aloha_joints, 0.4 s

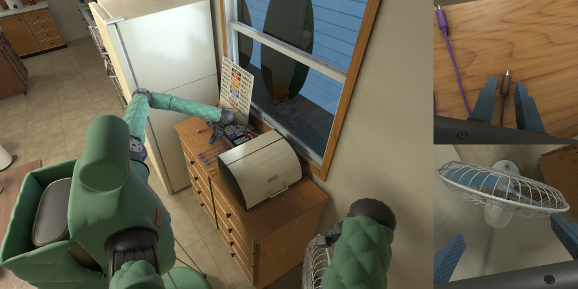R joints -19 125 26 118 121 -78 38, 622 -393 429, 0 0 -100, 0 100 0, 110. L joints 49 82 -69 106 84 -103 9, 509 638 23, -50 13 -86, 26 97 0, 24. Torso joints 735. Base. Camera 279 -584 1142, 15 72 -68, 95 -29 -9
[0.848, 1.436, -1.200, 1.854, 1.468, -1.792, 0.161, 0.21, -0.323, 2.187, 0.457, 2.052, 2.119, -1.362, 0.664, 1.00, 0.735, 0.000, 0.000, 0.000]

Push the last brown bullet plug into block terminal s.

[0.841, 1.437, -1.203, 1.853, 1.463, -1.781, 0.160, 0.21, -0.323, 2.187, 0.457, 2.052, 2.119, -1.362, 0.663, 1.00, 0.735, 0.000, 0.000, 0.000]
